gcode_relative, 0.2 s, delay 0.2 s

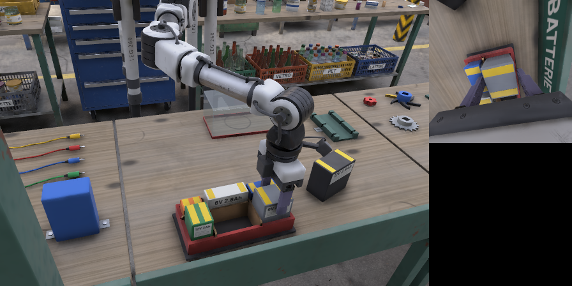R 897 62 888, 0 0 -100, 100 2 0, 68. Base. Camera 1349 -242 1413, -76 27 -59, 30 95 4

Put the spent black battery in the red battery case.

G91 G1 X-1.6 Y5.3 Z21.7 A0.0 B0.0 C0.5 S67.7
